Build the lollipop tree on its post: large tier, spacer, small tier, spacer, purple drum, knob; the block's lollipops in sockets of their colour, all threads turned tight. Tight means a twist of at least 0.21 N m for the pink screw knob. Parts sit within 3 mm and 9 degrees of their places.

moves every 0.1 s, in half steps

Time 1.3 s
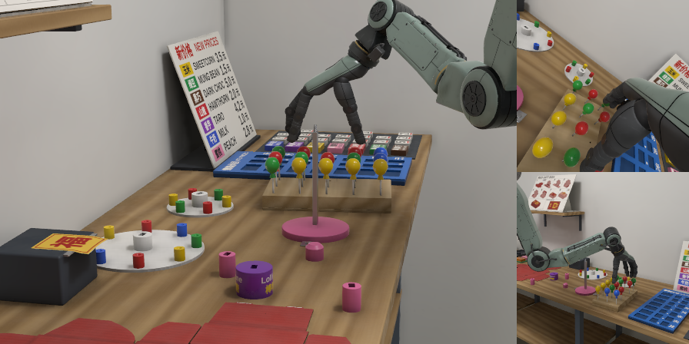C513 R532578675500600500404500529115t519487648i527625649m505626650r484626645e595547596

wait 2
Ri501500500m501500500r500488501
Ri502500500m502500500r500451492
Ri503500500m502500500r502430465
Rm502500500r503439437
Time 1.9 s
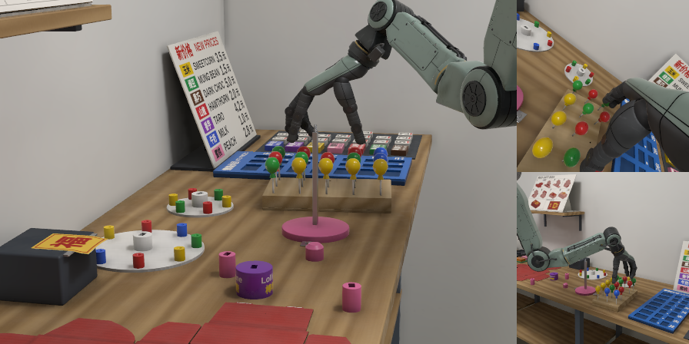C513 R532578675500600500404500529115t519487648i529625649m507626650r483578637e595547596

Rr504471444
hold
Rr500500491
Ri500499500
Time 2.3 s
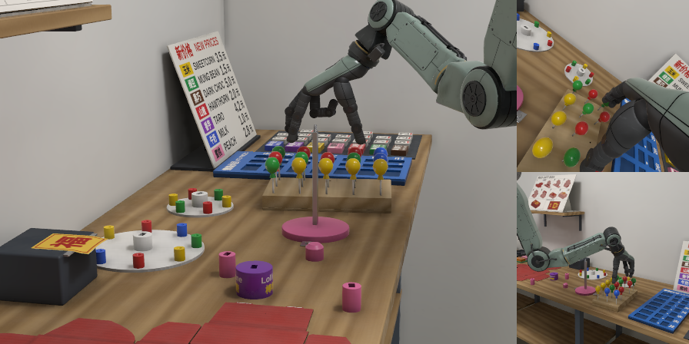C513 R532578675500600500404500529115t519487647i530625649m508626650r487549581e595547596

R494496496t500504501i500494501m500496500
R487488487t500507501i500491501m500493500r500500499
R470488472498502500500t500510501i500489500m500490500
R450492452496504502500t500510500i500489500m500489500
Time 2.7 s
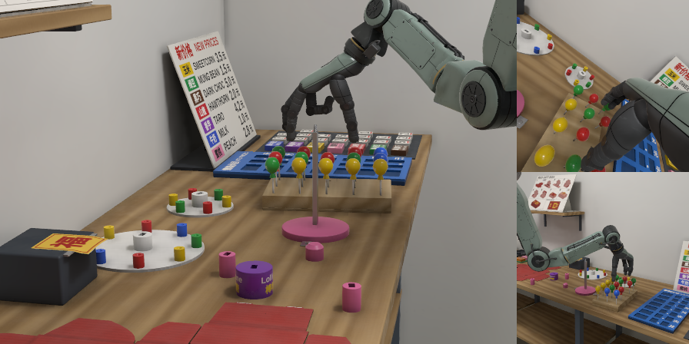C513 R528576672500600499405500530104t520494649i530615650m508619650r487549580e594548595

R435498439496504504500t500510500i500489500m500489500
R427502432494506504500t500511500i501490500m500489500
R425504430492510505500t500511500i501489500m500489500
R425508430489512507500t500512500i500489500m500489500
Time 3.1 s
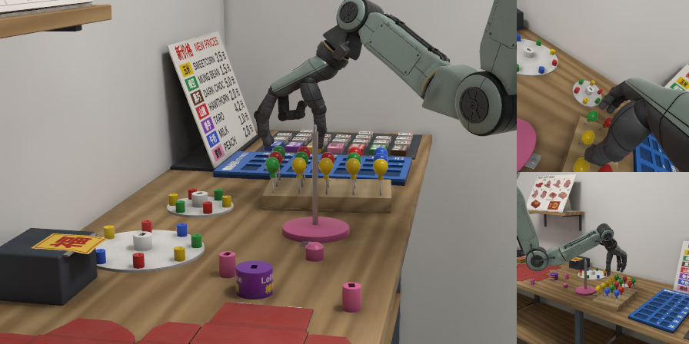C513 R512577657497600495406499535077t520507649i531602650m508605650r487549580e592549589

R425510430487512507500t500511500i500489500m500489500
R425508432487512507500t500510500i500495500m500489500
R425508432487512507500t500503500i500496500m500495500
R425510432487512509500t500502500m500496500
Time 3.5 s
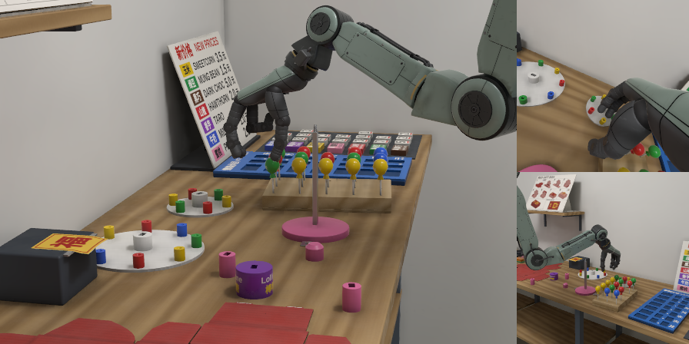C513 R495579641492599486410499544055t520519649i531592650m508592650r487549580e589549585

R425510432487512509500t500503500
R427512430487514509500t500502500i500498500m500498500
R425512430487514509500t500509499i500495499m500495499r500500497
R427514432487512507500t500501500i500500499m501500500r500499500
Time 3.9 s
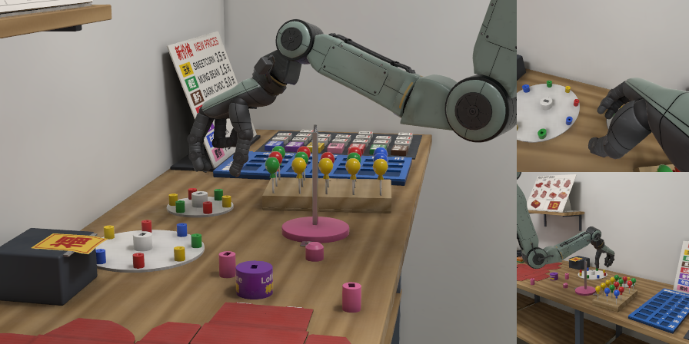C513 R478581625484596477415499553049t520521649i531589650m508590650r487549579e585549581

R425514432489512507500i500502500m500501500r500500501
R425518432489512507500
R427520432489510507500m500501500
R429524432492508505500
